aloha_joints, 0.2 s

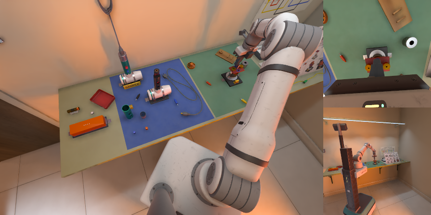R joints -5 56 65 0 59 -43, 747 61 114, 1 1 -100, 74 -67 0, 0. Torso joints 528. Base. Head 28 63. Camera -23 179 739, 40 21 -89, 47 -88 0
[-0.086, 0.972, 1.134, 0.007, 1.028, -0.749, 0.00, 0.528, 0.000, 0.000, 0.000, 0.484, 1.099]

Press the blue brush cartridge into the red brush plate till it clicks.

[-0.086, 0.996, 1.127, 0.008, 1.016, -0.750, 0.00, 0.527, 0.000, 0.000, 0.000, 0.485, 1.099]
